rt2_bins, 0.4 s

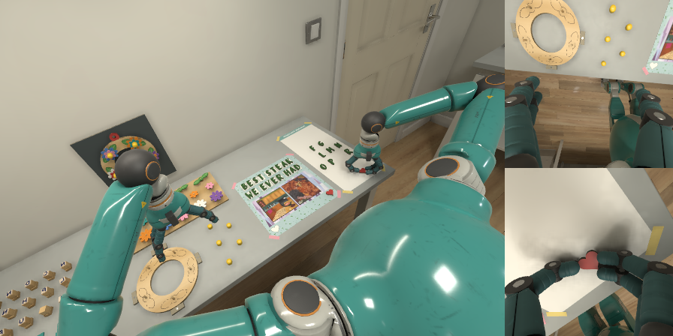R 361 -327 1, -1 0 -100, -70 -71 1, 20, tips 0 -20 129, 12 18 130, -12 17 130. L 385 339 235, 0 -1 -100, 0 -100 1, 126, tips 0 75 145, 12 -74 147, -12 -74 147. Base. Camera 10 298 717, 66 -30 -69, -55 -82 -17

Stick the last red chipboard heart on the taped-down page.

0 129 136 135 128 128 128 220 128 128 128 128 128 128 128 128 128 128 128 128 128 128 128 0 128 128 128 128 128 128 128 128 128 128 128 128
